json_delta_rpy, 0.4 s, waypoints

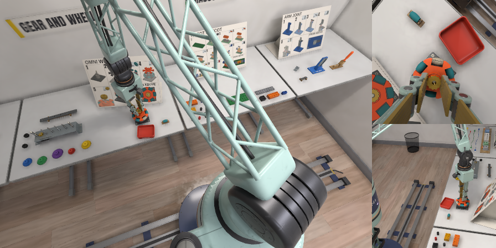R 680 272 91, -1 0 -100, -56 83 0, 28. Camera 43 189 919, 47 -16 -87, -32 -95 0

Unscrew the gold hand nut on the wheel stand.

{"arm": {"position": {"x": -0.4, "y": 0.4, "z": 0.0}, "rotation": {"roll": 0.3, "pitch": -0.5, "yaw": 39.0}, "grip": 0.13}}
